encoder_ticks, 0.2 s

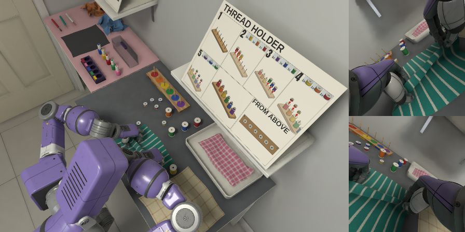R joints 152 13 -83 120 -107 105 -72, 482 50 50, 5 0 -100, 99 -11 5, 0, tips 15 42 123, 20 55 125, 4 54 124, -13 52 121. L joints 125 73 -60 142 71 -86 61, 476 204 15, 3 -1 -100, -99 11 -3, 35, tips 15 -23 123, 21 -71 125, 4 -75 125, -13 -72 122. Torso joints 129. Base. Camera 274 -368 1081, 34 45 -83, 79 -61 0
3773,2200,1100,3408,826,3244,1233,0,15,42,123,20,55,125,4,54,124,-13,52,121,3472,2875,1361,3662,2857,1065,2737,35,15,-23,123,21,-71,125,4,-75,125,-13,-72,122,129,0,0,2048

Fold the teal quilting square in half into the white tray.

3773,2200,1100,3408,826,3244,1233,0,16,47,120,20,51,123,4,54,123,-13,52,122,3469,2872,1360,3660,2845,1068,2737,24,16,-30,122,20,-68,124,4,-71,125,-13,-69,122,129,0,0,2048
